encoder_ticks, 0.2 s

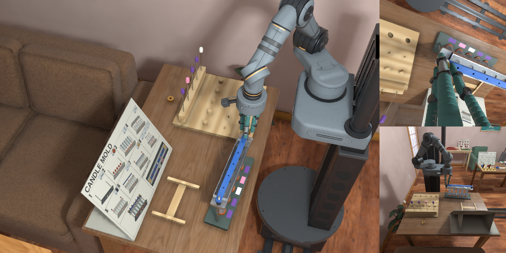R joints 57 -120 29 105 -14 53 169, 308 195 197, 0 0 -100, -87 50 0, 28. Torso joints 799. Base. Camera 241 1234 1498, 16 -60 -78, -97 -25 -1
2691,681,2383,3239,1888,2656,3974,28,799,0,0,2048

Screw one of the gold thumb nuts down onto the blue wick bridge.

2691,681,2383,3239,1888,2656,3981,18,799,0,0,2048
